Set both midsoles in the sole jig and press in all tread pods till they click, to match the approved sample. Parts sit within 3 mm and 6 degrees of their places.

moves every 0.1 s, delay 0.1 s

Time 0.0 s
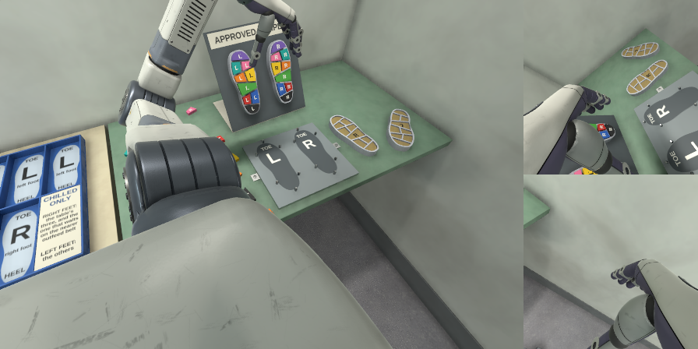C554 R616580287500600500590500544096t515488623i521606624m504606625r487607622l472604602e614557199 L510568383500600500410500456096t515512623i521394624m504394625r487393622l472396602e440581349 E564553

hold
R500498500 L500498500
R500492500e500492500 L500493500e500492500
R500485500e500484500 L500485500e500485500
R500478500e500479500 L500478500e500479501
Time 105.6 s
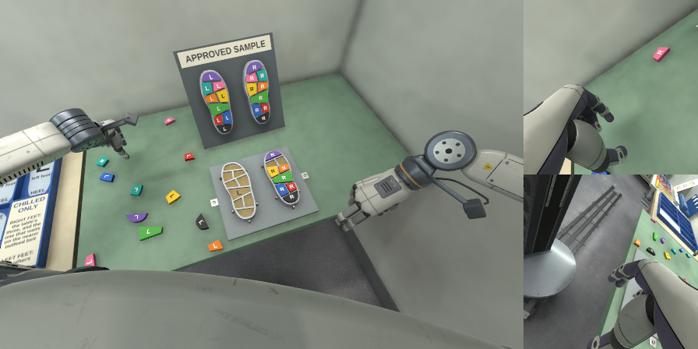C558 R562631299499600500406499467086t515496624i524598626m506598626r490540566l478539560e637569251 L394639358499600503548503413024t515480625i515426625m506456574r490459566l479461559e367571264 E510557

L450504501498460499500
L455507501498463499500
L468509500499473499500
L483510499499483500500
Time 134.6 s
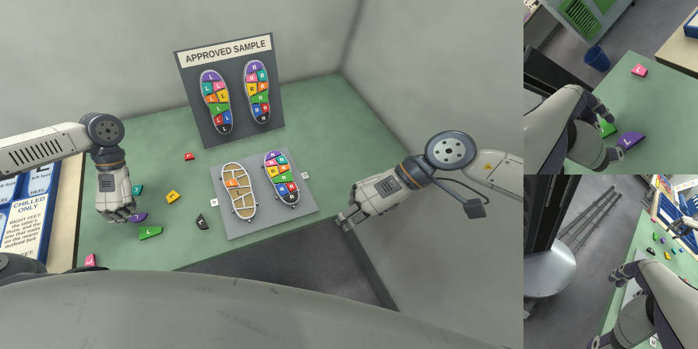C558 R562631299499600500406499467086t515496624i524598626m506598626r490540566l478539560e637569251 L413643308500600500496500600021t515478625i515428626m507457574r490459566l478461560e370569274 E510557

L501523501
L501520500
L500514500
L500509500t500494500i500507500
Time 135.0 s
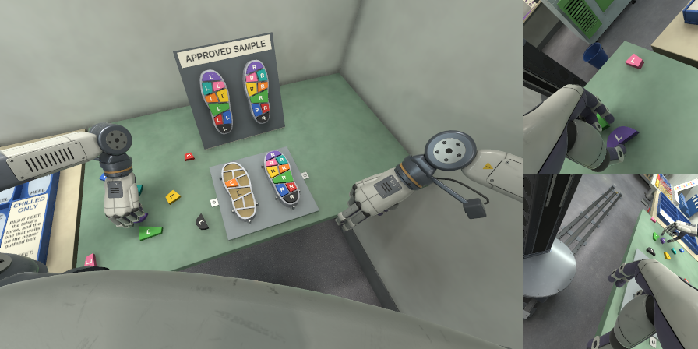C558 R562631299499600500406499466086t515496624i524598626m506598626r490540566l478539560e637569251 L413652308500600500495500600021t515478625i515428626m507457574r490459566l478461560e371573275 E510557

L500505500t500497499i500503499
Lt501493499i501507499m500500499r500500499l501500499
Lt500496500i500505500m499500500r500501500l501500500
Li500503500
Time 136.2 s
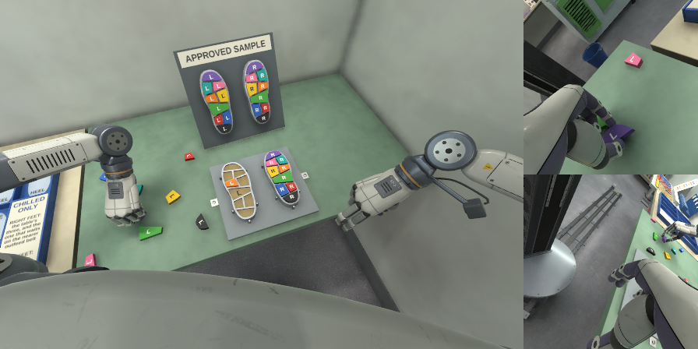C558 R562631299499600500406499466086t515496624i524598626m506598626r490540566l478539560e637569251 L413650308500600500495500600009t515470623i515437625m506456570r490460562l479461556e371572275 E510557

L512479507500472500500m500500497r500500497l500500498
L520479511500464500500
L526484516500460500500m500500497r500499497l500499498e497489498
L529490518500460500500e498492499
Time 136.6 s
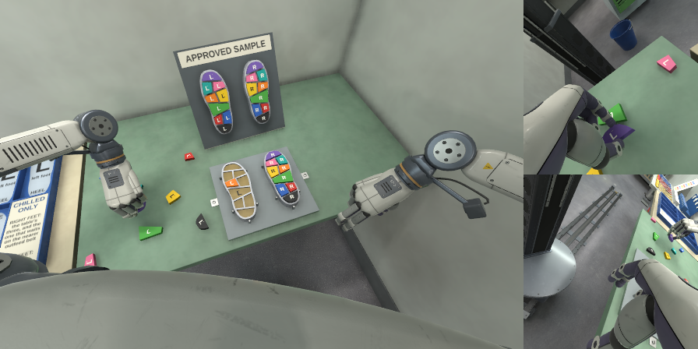C558 R562631299499600500406499466086t515496624i524598626m506598626r490540566l478539560e637569251 L419641312499600500452499588009t515470623i515437625m506456566r490460559l479460553e369567272 E510557

L531495519500459500500
L532498519500459499500m500499498r500499499l500499499
L532500520500459499500
L532500519501460499500
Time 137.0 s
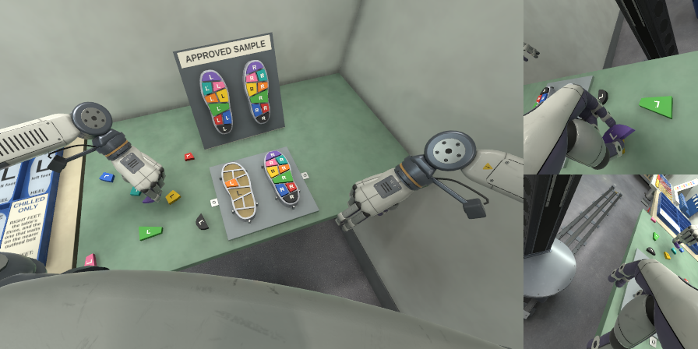C558 R562631299499600500406499467086t515496624i524598626m506598626r490540566l478539560e637569251 L432639320499600499411500545009t515470623i515437625m506456564r490459557l478459552e369566272 E510557

L532501519501460500500t500491498r500499499l500499499
L531501519501460500500
L530501518501462500500
L528500516501465500500
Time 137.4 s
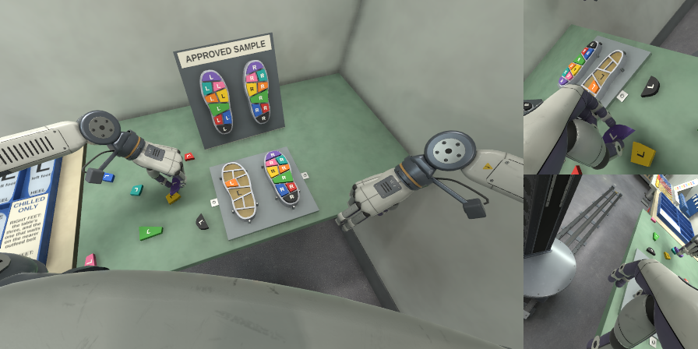C558 R562631299499600500406499466086t515496624i524598626m506598626r490540566l478539560e637569251 L444639327499600499400499494010t515471624i515437625m506455563r490458556l478458551e369567272 E510557

L527500515501467499500
L528500515501467499500
L528500516501467500500e513533509
L529500518500464500500e522547511
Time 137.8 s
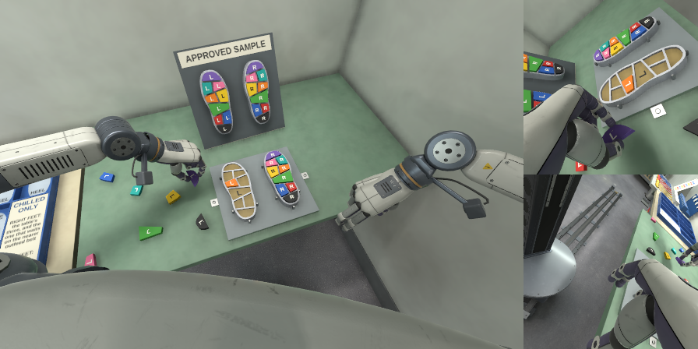C558 R562631299499600500406499466086t515496624i524598626m506598626r490540566l478539560e637569251 L457639335500600499418499443010t515470624i515437625m506455563r490458556l478458551e372575276 E510557

L530501519500460500500
L532501520501458500500
L532502519501459500500
L530505518500462500500
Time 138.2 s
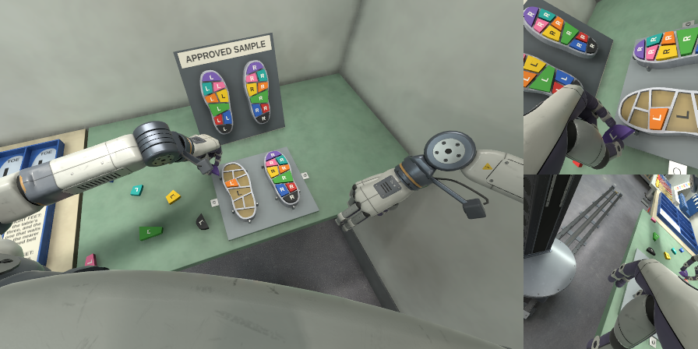C558 R562631299499600500406499466086t515496624i524598626m506598626r490540566l478539560e637569251 L468639342501600499455500411010t515470624i515437625m506455563r490458556l478458551e383592281 E510557

L525506515500467501500
L517508509500476501500
L509508504500485501500
L502506501500493501500
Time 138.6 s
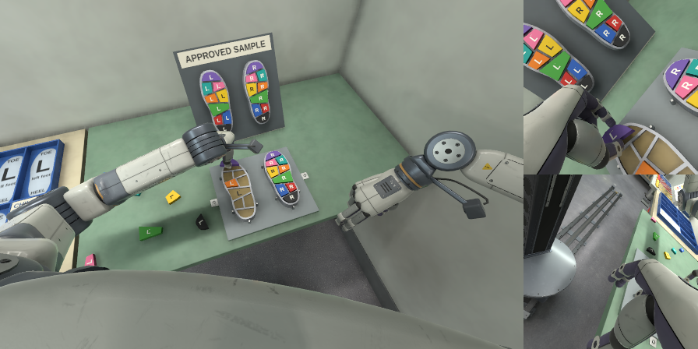C558 R562632299499600500406499466086t515496624i524598626m506598626r490540566l478539560e637569251 L478642348501600500501500400010t515470624i515437625m506455563r490458556l478458551e403608289 E510557

hold
hold
hold
L501504500500499501500
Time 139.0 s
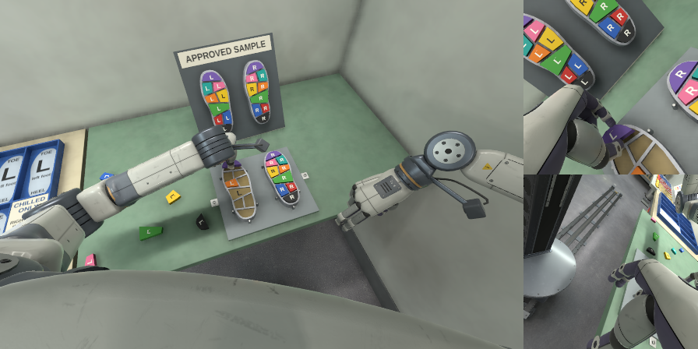C558 R562631299499600500406499466086t515496624i524598626m506598626r490540566l478539560e637569251 L479643349501600500508500400010t515471624i515437625m506455563r490458556l478458551e406610289 E510557

L501508500501498501500
L501509500
L500508500
L500505500
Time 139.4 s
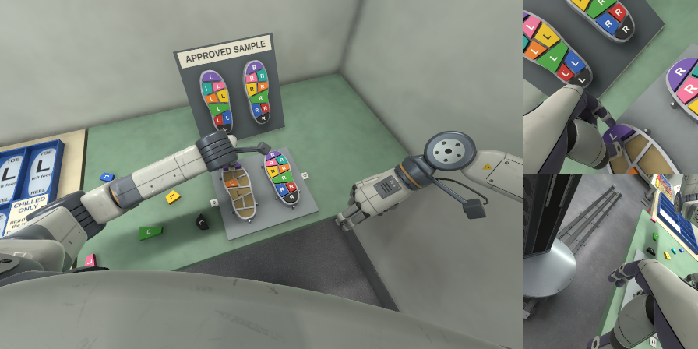C558 R562632299499600500406499466086t515496624i524598626m506598626r490540566l478539560e637569251 L479646349500600501509501400010t515471624i515437625m506455563r490458556l478458551e407611288 E510557

L500503500t501493498i501507498r500499500
Lt500498500i500502500
Lt500501500i500499500r500501500
Lt500503500i500497500r500501500
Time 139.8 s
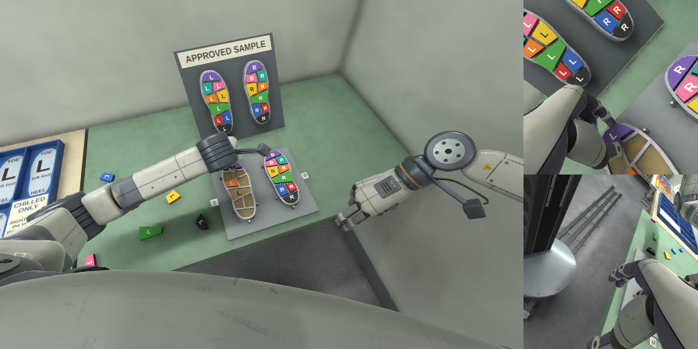C558 R562631299499600500406499467086t515496624i524598626m506598626r490540566l478539560e637569251 L479647349500600501509501400010t514471624i515436625m506455563r490457556l478458551e407611288 E510557

hold
Lt500503500
L500500499
L500494499t500503501
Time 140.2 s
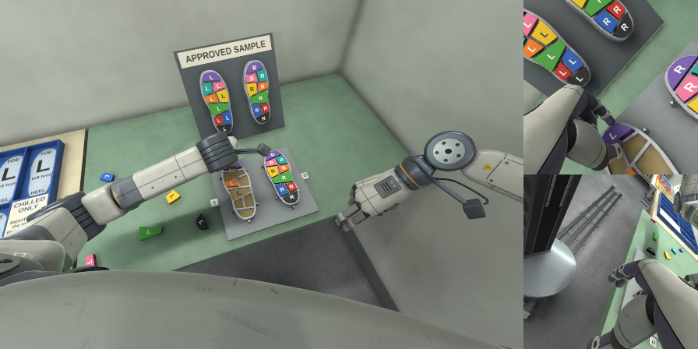C558 R562632299499600500406499467086t515496624i524598626m506598626r490540566l478539560e637569251 L479647349500600501509501400013t514473623i515433625m506455563r490458556l478458551e407611288 E510557

L499487500
L497487504504500500500i500499500m500501504r500500503l500502503
L496493508509500501500i500498500m500502507r500501503l500501503e494496500
L495499509510500501500t501501500m500502507r500501507l501502506
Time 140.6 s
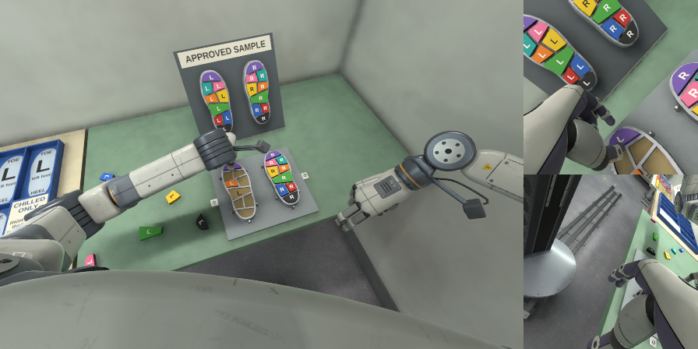C558 R562632299499600500406499466086t515496624i524598626m506598626r490540566l478539560e637569251 L479643350499600505509505401016t514475624i515433625m506456565r490458558l478459552e406610289 E510557

L495502509509500501500m500500504l501501504
L497508506506500501500m500499504l500500503
L499513502r500500502l500500502
L500515500r500500502
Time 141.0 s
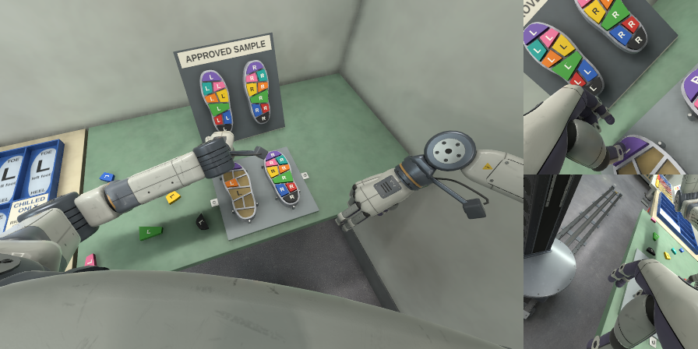C558 R562631299499600500406499466086t515496624i524598626m506598626r490540566l478539560e637569252 L477644354498599517509517402017t514475624i515431625m506457572r490459564l478460557e404610288 E510557

L499519500m500500502
L499519501r500500502l500500501
Lt502503502
L498518502t503505502
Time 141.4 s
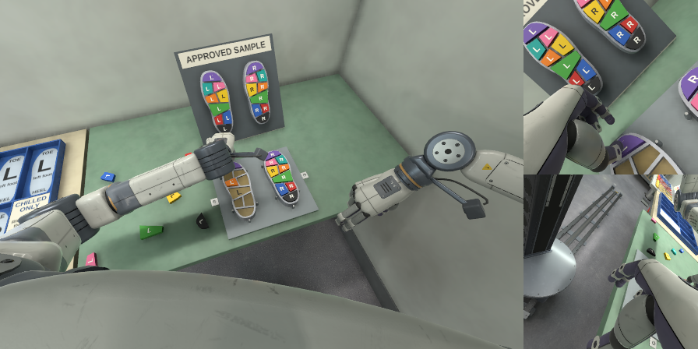C558 R562631299499600500406499466086t515496624i524598626m506598626r490540566l478539560e637569253 L478645354499599516509516402014t513472623i515431625m506457574r490459566l478460559e404611288 E510557

Lt503505503l501501501
L498516502t504506503
L498504503t504507503
L496492502500501501500t505516502i500493500
L489487495499507500500t504518501i500492500
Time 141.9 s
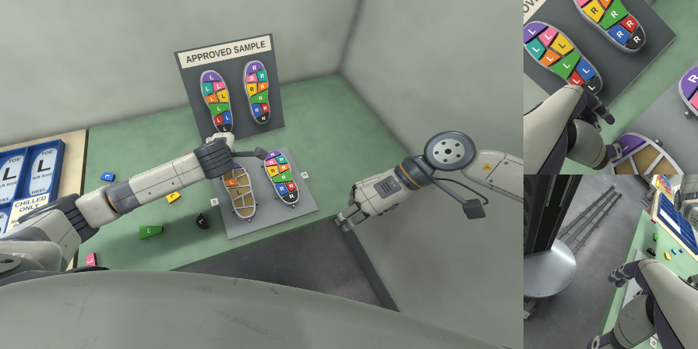C558 R562631299499600500406499466086t515496624i524598626m506598626r490540566l478539560e637569252 L477644353498599515509515402016t516475625i515431625m506457574r490459566l479461560e404610288 E510557

L477486485498514500500t500510500e460473489
L461492473497523500500t498500499e438453475
L449496467495530500500t497496499
L444499464494533501500
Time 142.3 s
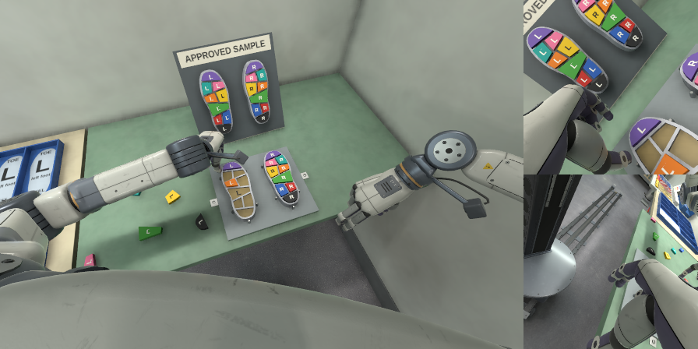C558 R562631299499600500406499467086t515496624i524598626m506598626r490540566l478539560e637569252 L465640345501599511483511402032t517487625i515423625m506457574r490459566l479461560e380591278 E510557

L445500464494534502500
L451501466494531502500
L456502470495527502500t500499500
L467505479497520501500
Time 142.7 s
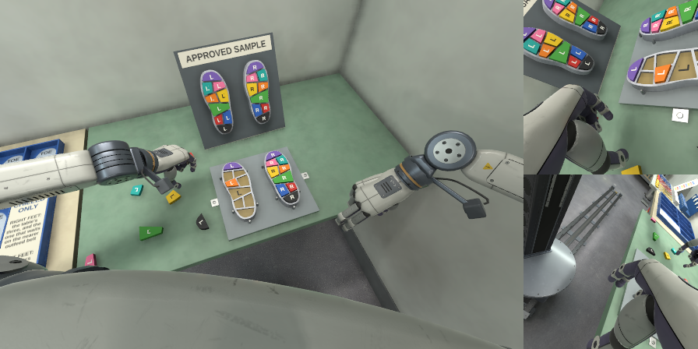C558 R562631299499600500406499467086t515496624i524598626m506598626r490540566l478539560e637569251 L445640331501600503444503417029t515484624i515423625m506457574r490459566l479461560e367565266 E510557

L479508489499513500500
L490507495499507500500
L497504498
hold
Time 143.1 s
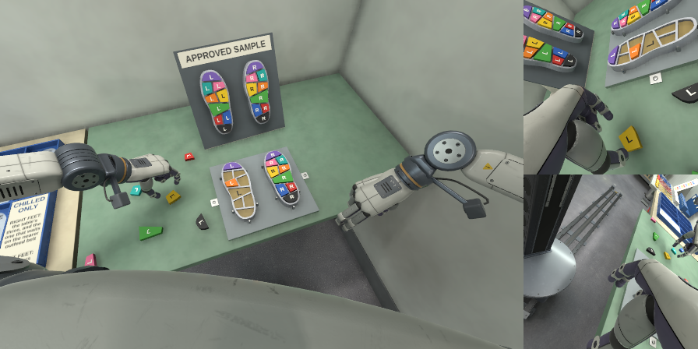C558 R562631299499600500406499467086t515496624i524598626m506598626r490540566l478539560e637569251 L435643325500600501428501431029t515484624i515423625m506457574r490459566l479461560e364553261 E510557

hold
L500511500
L500522500
L500524500499501500500
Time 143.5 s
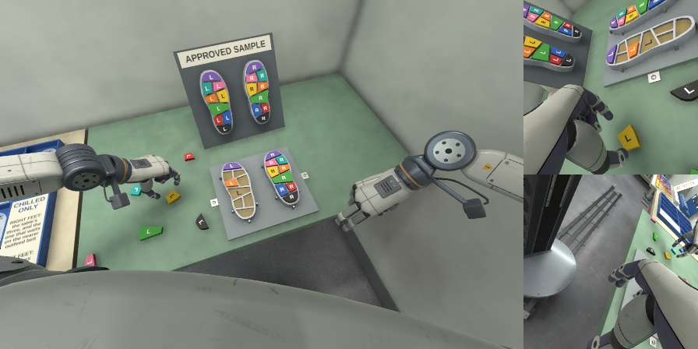C558 R562631299499600500406499466086t515496624i524598626m506598626r490540566l478539560e637569252 L435646325500600500428500431029t515484624i515423625m506457574r490459566l479461560e364557262 E510557

L500519500
L500514500500500501500
L500510500t500494500i500505500
Lt500488500i500511500
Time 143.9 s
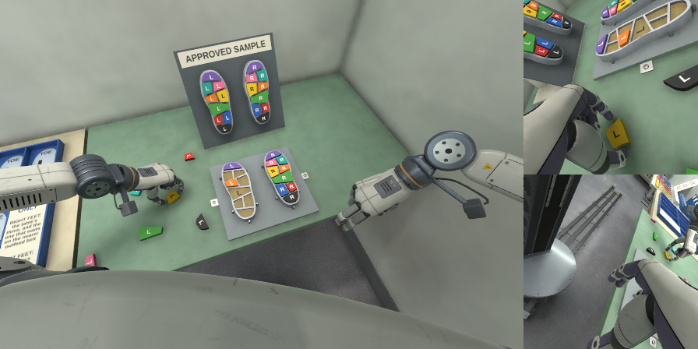C558 R562631299499600500406499466086t515496624i524598626m506598626r490540566l478539560e637569251 L435653325500600500427499431029t515483624i515423625m506457574r490459566l479461560e365561264 E510557

Li500511500
L500500500t500499500i500501500
Lt500497499i501503499m500500499r500500499l500500499
Lt500492498i501508498m500500497r500500497l500500497
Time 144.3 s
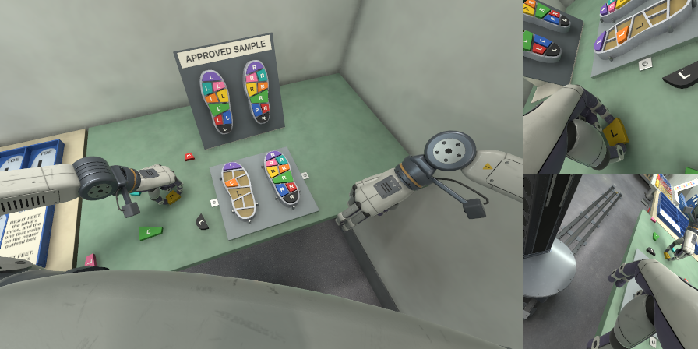C558 R562631299499600500406499466086t515496624i524598626m506598626r490540566l478539560e637569251 L435654325499600500427499431018t515476625i515430626m506457574r490459566l479461560e365562264 E510557

L500499500t501490498i501510498l501500497
L500492500t501489498i501511498m500500497r499500497
L501483500500499500500m500500497r499500497l501499497
L504476501500493500500t501489498m500500497
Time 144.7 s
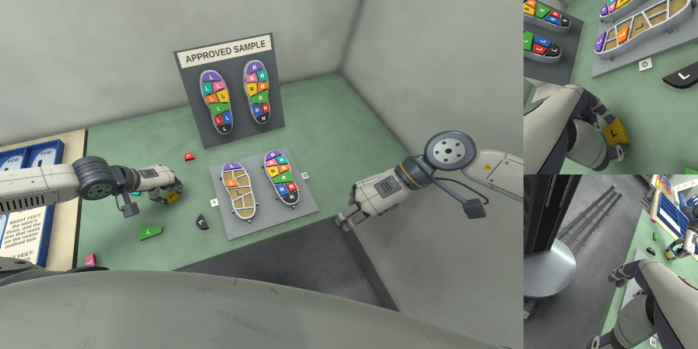C558 R562631299499600500406499466086t515496624i524598626m506598626r490540566l478539560e637569251 L435652325499600500427499431017t515476624i515431625m506457571r490460563l479461557e365559263 E510557

L511474502500487500500m500500497r500500497
L527477505500480500500m500500497r500499497l500500498
L543480508500474500500
L553487512500469500500m500500497r500499497l500500498
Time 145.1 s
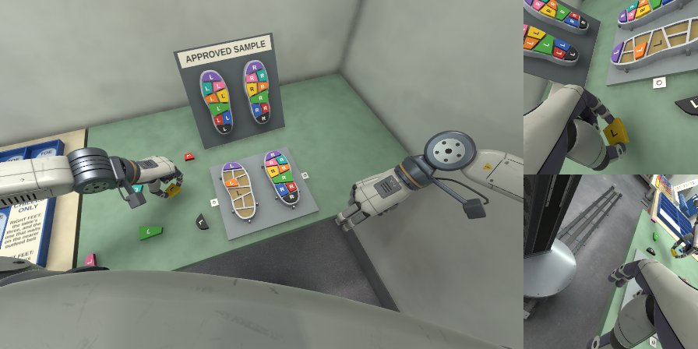C558 R562631299499600500406499466086t515496624i524598626m506598626r490540566l478539560e637569252 L443642326499600499444499417017t515475624i515431625m507457567r490459559l479460554e366565266 E510557

L557494513500468500500e541584538
L559498513500468500500e559586543
L560500512500469500500m500499498r500499498l500499499e574579542
L557503510500470501500e581564537
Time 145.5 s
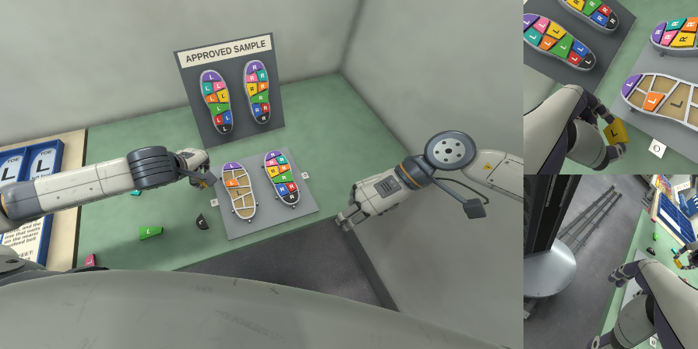C558 R562631299499600500406499466086t515496624i524598626m506598626r490540566l478539560e637569251 L467639332501600499488499401017t515475624i515431625m507457564r490459557l479460552e389600282 E510557

L553505509500472501500e581548530
L541508506500478501500e563531519
L524510503500486501500
L510508501500493500500
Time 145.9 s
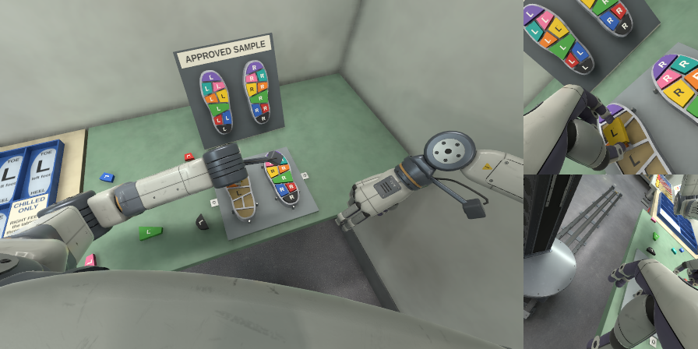C558 R561632299499600500406499466086t515496624i524598626m506598626r490540566l478539560e637569251 L486642335500600500524500403017t515475624i515431625m507456563r490458556l478459551e415614291 E510557

L503504500500498500500
hold
hold
L500504500
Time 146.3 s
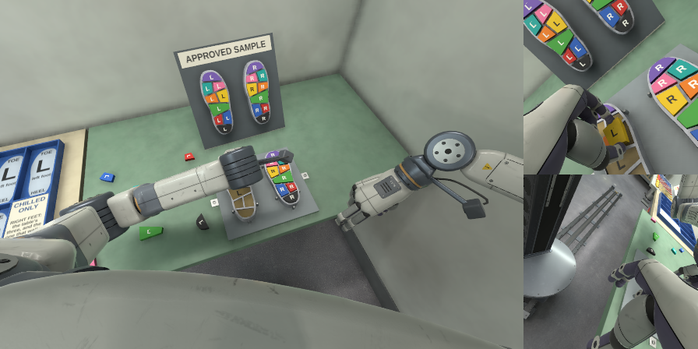C558 R562632299499600500406499466086t515496624i524598626m506598626r490540566l478539560e637569251 L488643335500600500528500404017t515475624i515431625m507456563r490458556l478459551e417615291 E510557

L500508501500501500500
L500509501
L500507500
L500505500
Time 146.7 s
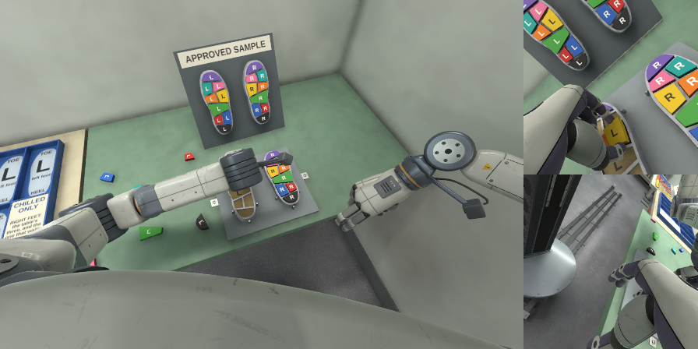C558 R562632299499600500406499466086t515496624i524598626m506598626r490540566l478539560e637569251 L488646336500600500527500404017t515475624i515430625m507456563r490458556l478459551e416616290 E510557

L500503500t501492498i501508498r500499500l500499500
Lt500497500i500503500r500499500
Lt500501500i500499500r500501500l500501500
Lt500503500i500497500r500501500l500501500
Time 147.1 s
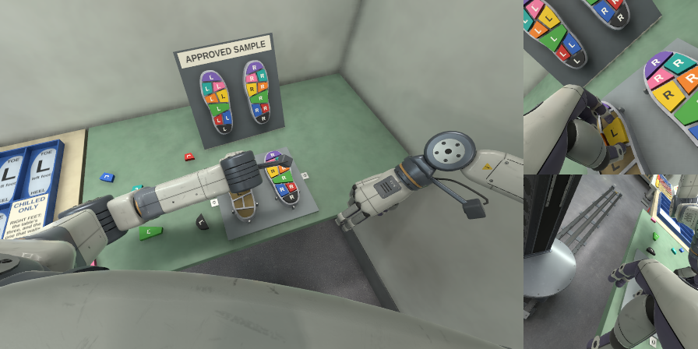C558 R562632299499600500406499467086t515496624i524598626m506598626r490540566l478539560e637569251 L488647336500600500527500404018t515476624i515430625m507456563r490457556l478458551e416616289 E510557

Lt500503500i500497500
hold
Lt500502500m500501503r500501502l501500502
Lm500501506r500501504l501501503
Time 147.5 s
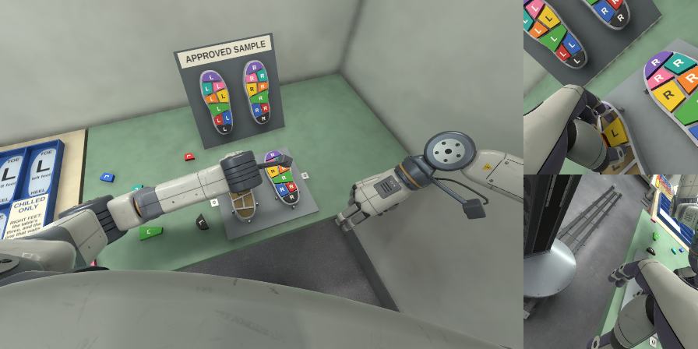C558 R562632299499600500406499467086t515496624i524598626m506598626r490540566l478539560e637569251 L488647336500600500527500404023t515479625i515427625m507456563r490458556l478459551e416616289 E510557

L500499500l501501506
L500494500m500500506r500501506
L500488501501500500500m500500506
L498489505504500501500r500500504l500500502
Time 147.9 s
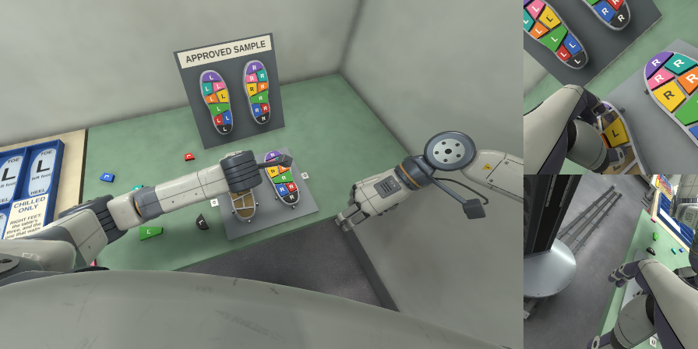C558 R562632299499600500406499466086t515496624i524598626m506598626r490540566l478539560e637569251 L488646336500600500527500404023t515480625i515427625m507457569r490460561l479461556e416616290 E510557

L495493510508500502500r500500502l500500502
L493499513509500503500r500500502
L494503512508500502500
L497508507
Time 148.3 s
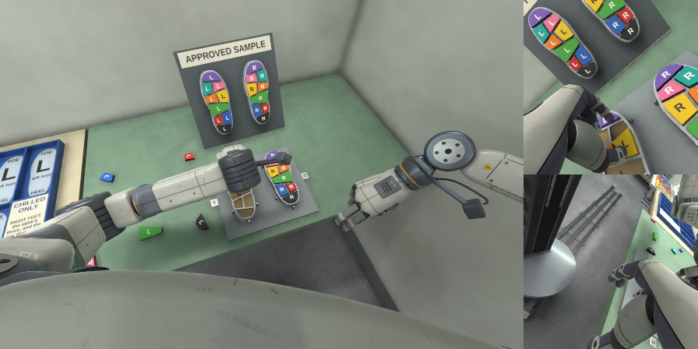C558 R562632299499600500406499466086t515496624i524598626m506598626r490540566l478539560e637569251 L486643340497599510527511404023t515480625i515426625m507457574r491460565l479461559e415614291 E510557

L499513502
L499515500500500501500
L498520500e498502497
L498520501
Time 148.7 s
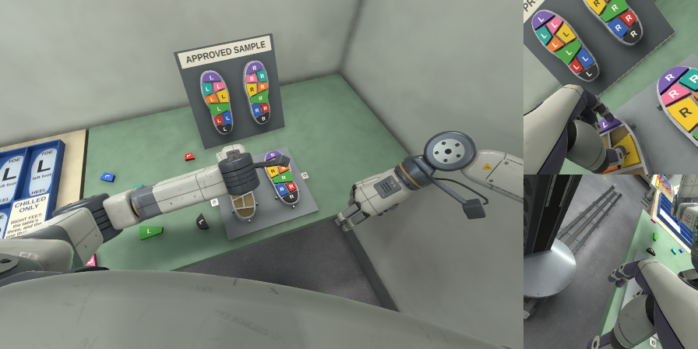C558 R562632299499600500406499466086t515496624i524598626m506598626r490540566l478539560e637569252 L486645342497599513527513405022t514479624i515426625m507457574r491460566l479461559e414615291 E510557

Lt502503501
Lt503504502
hold
L497516502t504504502
